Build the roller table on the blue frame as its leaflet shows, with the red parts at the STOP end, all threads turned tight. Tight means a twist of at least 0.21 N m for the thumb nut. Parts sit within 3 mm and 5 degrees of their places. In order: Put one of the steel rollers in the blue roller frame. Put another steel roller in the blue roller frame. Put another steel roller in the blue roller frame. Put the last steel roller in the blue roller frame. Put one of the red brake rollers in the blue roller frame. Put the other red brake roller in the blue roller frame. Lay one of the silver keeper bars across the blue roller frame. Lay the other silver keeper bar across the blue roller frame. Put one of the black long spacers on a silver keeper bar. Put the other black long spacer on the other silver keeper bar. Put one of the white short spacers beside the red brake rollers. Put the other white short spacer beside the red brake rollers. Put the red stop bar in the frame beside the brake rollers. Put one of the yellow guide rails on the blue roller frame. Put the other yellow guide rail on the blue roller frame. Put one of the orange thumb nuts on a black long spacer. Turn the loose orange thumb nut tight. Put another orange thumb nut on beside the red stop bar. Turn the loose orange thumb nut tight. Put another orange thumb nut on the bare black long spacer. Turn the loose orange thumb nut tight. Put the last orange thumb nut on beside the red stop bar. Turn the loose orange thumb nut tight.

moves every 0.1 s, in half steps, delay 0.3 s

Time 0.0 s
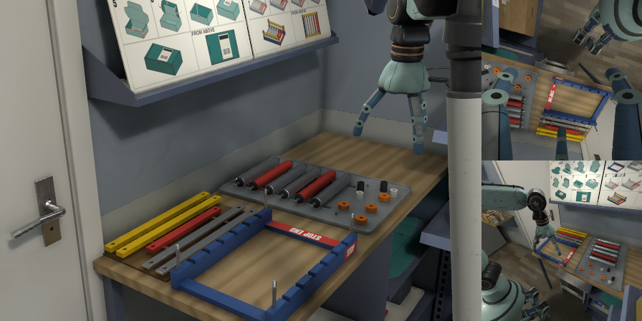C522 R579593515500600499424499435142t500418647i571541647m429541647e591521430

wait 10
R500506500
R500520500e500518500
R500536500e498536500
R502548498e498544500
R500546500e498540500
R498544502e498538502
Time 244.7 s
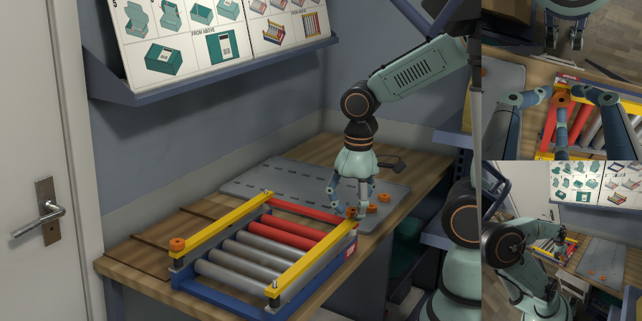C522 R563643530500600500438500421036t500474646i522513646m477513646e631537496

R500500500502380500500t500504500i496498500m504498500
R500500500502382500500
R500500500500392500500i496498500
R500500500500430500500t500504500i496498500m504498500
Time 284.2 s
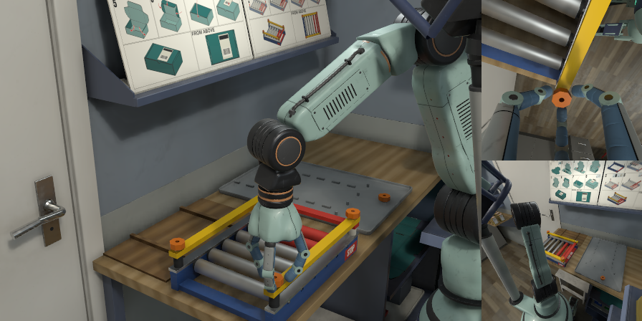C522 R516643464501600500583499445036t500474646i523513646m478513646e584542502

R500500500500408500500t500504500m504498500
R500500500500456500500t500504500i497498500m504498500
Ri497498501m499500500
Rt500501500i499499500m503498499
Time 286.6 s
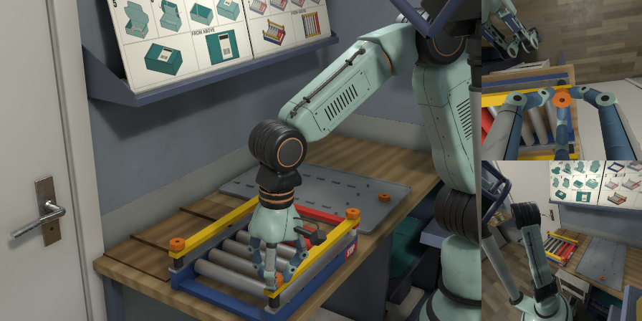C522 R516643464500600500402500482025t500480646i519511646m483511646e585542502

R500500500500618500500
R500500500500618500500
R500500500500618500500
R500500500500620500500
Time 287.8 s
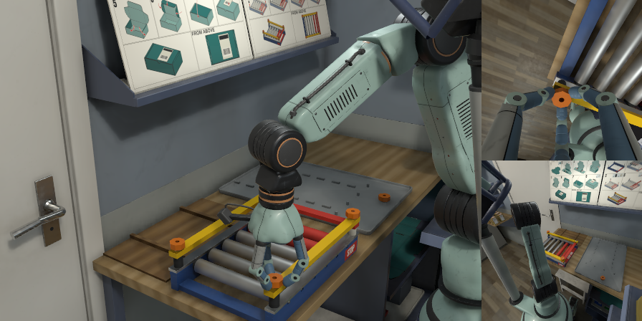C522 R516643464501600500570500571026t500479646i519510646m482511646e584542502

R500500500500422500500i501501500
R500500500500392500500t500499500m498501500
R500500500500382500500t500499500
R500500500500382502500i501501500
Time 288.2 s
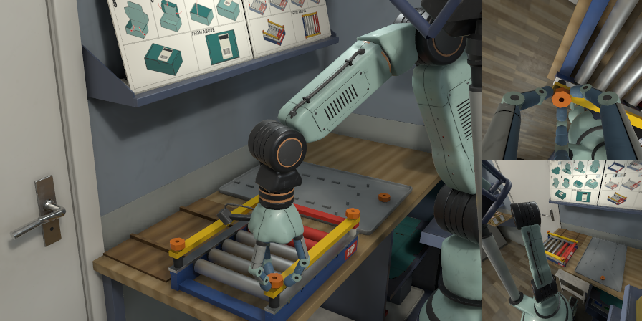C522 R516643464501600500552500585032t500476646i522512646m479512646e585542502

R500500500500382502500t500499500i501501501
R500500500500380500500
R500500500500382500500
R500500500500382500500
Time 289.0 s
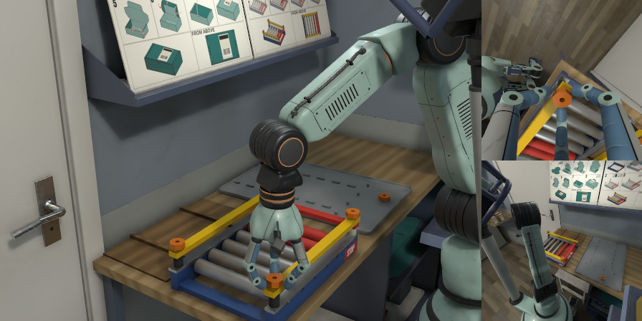C522 R516643464500600499405500533036t500474646i523513647m478513646e585542502

R500500500500382500500
R500500500500382500500
R500500500500382500500
R500500500500382500500
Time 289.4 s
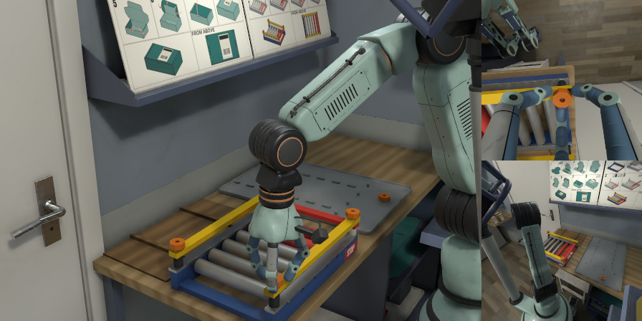C522 R516643464501600499415500447036t500474646i523513647m478513646e585542502

R500500500500382500500
R500500500500380502500
R500500500500382502500
R500500500500382500500
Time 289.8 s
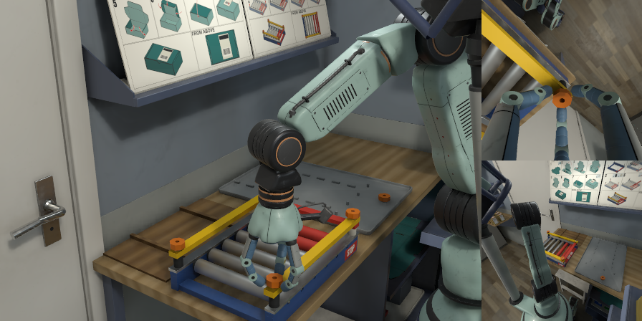C522 R516643464501600499487499401036t500474646i523513647m478513646e584542502

R500500500500382500500
R500500500500382500500
R500500500500380502500
R500500500500380502500t500504500i495497500m504498500
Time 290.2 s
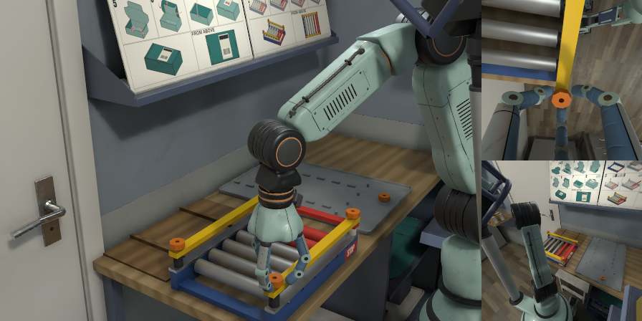C522 R516643464501600499569499428036t500474646i523513647m478513646e584542502

R500500500500384500500
R500500500500410500500t500504500m504498500
R500500500500456500500t500504500i497498500m504498500
Rt500503499i496497498m504498498
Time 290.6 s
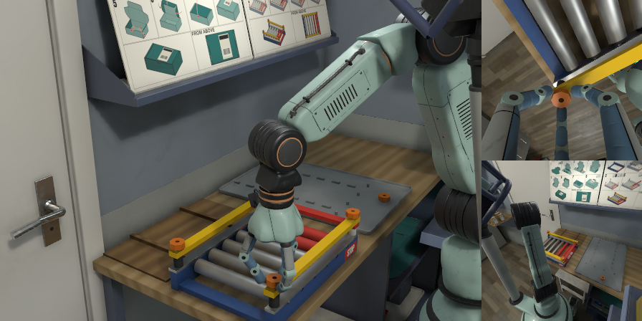C522 R516643464501600500600499509030t500477646i520511647m480511647e584542502

Rt500506497i492495496m508496496
Ri491495496m508496496
R500500500500526500500i492495496
R500500500500574500500
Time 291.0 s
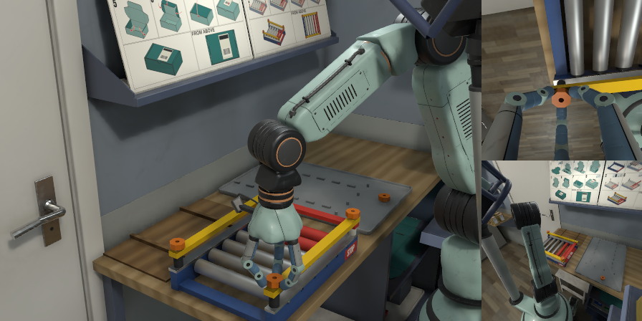C522 R516643464501600500596499528027t500478646i518510647m481510646e584542502

R500500500500608500500t500506498m508495496
R500498500500618500500i490496496m508494496
R500498500500618500500t500507497i489496495m509493495
R500500500500618500500t500508497i488495495m510493495
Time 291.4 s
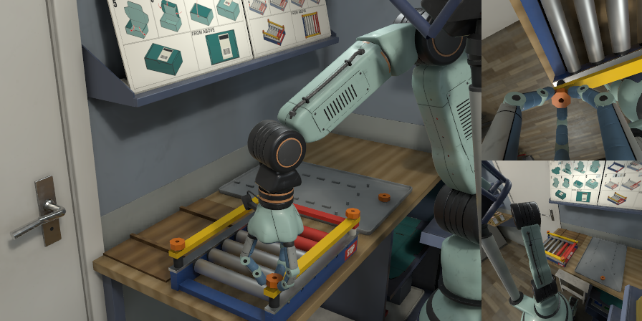C522 R516643464501600500598499481026t500478646i518509646m482511646e584542502

R500500500500618500500
R498498500500618500500
R498498500500618498500
R500500500500620498500
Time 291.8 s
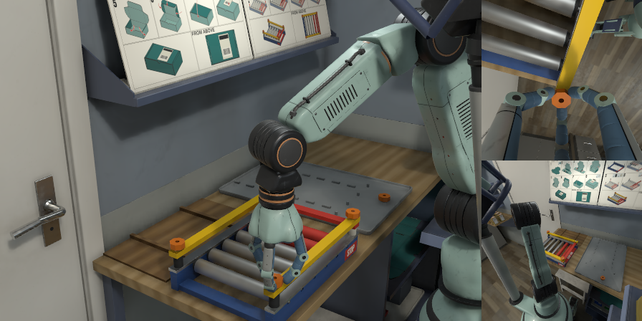C522 R516643464501600500548499412025t500479646i518510646m482511646e585542502

R500500500500618500500
R500498502500618500500
R500500502500618500500
R500500502500618500500
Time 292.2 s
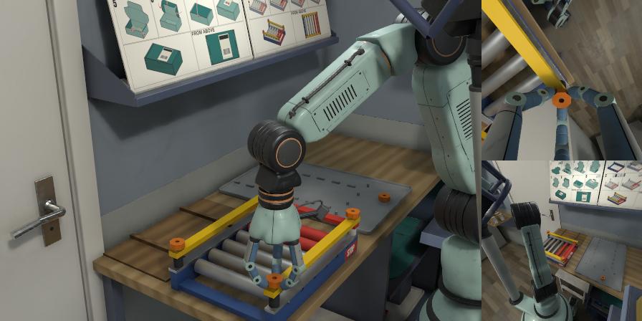C522 R516643464501600499461500408026t500479646i518510646m482511646e584542502

R500498502500618500500i487495494m510491495
R500500502500618500500
R500500502500620500500
R500500502500620500500
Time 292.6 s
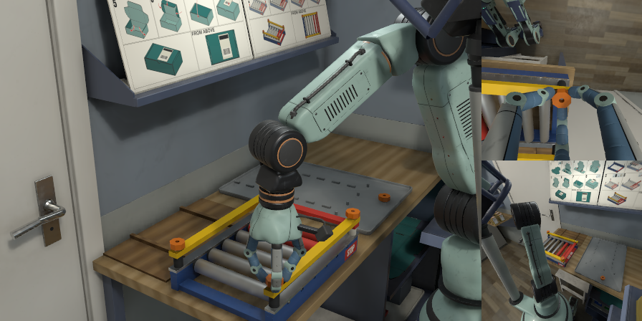C522 R516643464500600499404500472025t500479646i518510647m482511646e585542502

R500500502500618498500
R502500502500618498500
R502500502500618500500
R502500502500620500500
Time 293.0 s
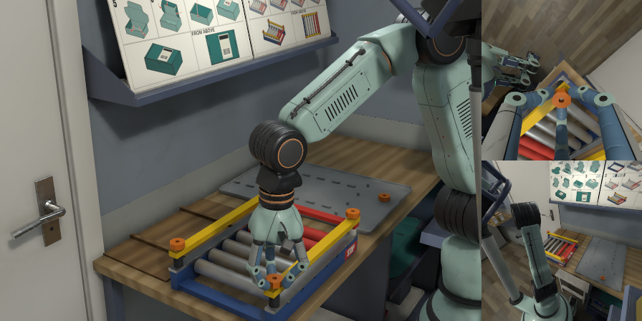C522 R516643464500600500418500557025t500479646i518510646m482510646e584542502

R502500500500618500500
R502500500500618500500
R502500500500618500500
R502500500500620500500
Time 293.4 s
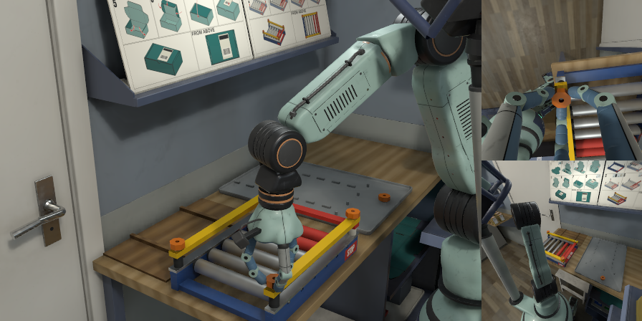C522 R516644464500600500482500598025t500479646i518510646m482510646e584542502

R502500500500594500500t500504498i494498497m505496497
R502500500500550500500t500501500i500500501m501500500
Rt500498500i502501500m498501500
Rt500497500i503502500m497502500
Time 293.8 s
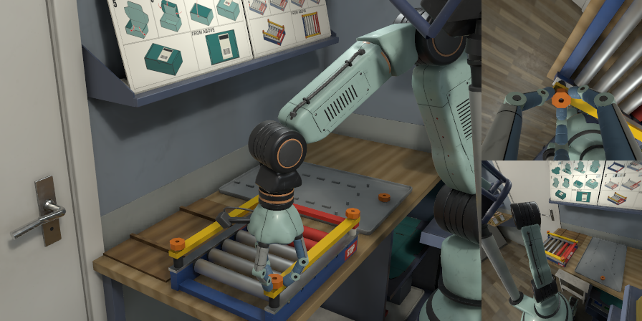C522 R516644464500600500568500573026t500479646i518510646m482510646e585542502

R500500500500470500500m497501500
R500500500500422500500
R500500500500392500500
R500500500500384500500i501501500
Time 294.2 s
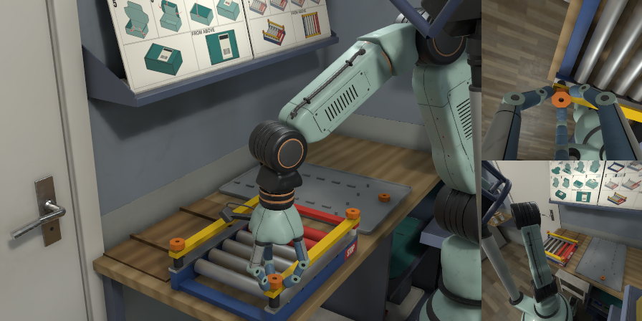C522 R516644464500600500571500571031t500476646i520511647m480512646e585542502

R500500500500382500500m499501500
R500500500500380500500t500499500i501501500
R500500500500382500500
R500500500500382500500
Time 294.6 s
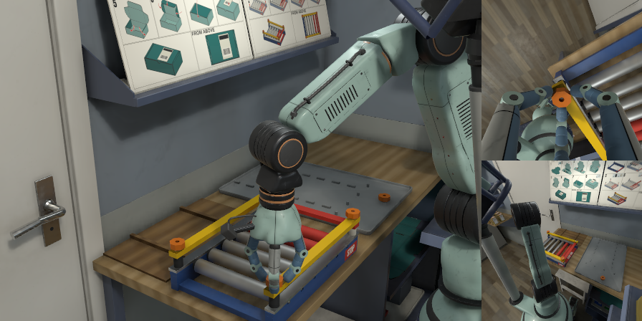C522 R516644464500600500500500600033t500475646i522512646m479512646e585542502

R500500500500382500500
R500500500500382500500
R498500500500382500500
R498500500500382500500
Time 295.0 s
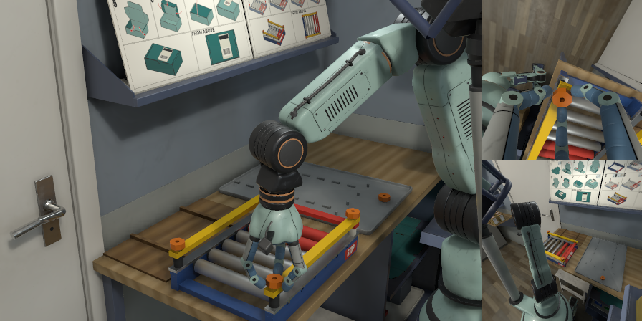C522 R516644464500600500421500562035t500474646i522513647m478513646e585542502

R500500500500382500500
R500500500500380500500
R500500500500382500500
R500500500500382500500
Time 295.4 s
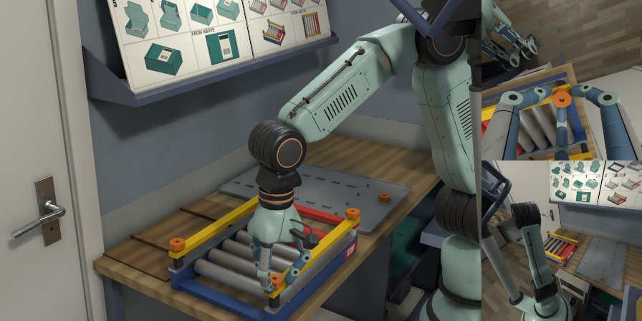C522 R516644464501600499405500467035t500474646i522513647m478513646e585542502

R500500500500382500500
R500500500500382500500
R500500500500380500500
R500500500500382500500
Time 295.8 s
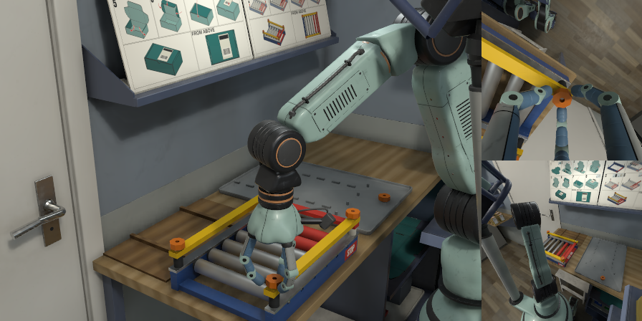C522 R516644464501600499456500410035t500474646i522513647m478513646e584542502

R500500500500382502500
R500500500500382502500
R500500500500382500500
R500500500500382500500
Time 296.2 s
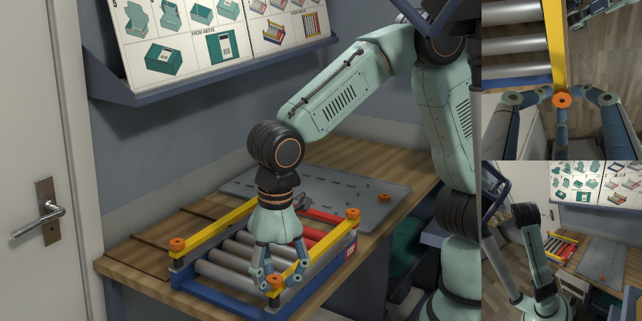C522 R516644464501600500552499415035t500474646i522513647m478513646e584542502

R500500500500382500500t500504500i496498500m504498500
R502500500500382500500
R500500500500406500500i496498500m504498500
R500500500500456500500t500499500i499500500m500499500
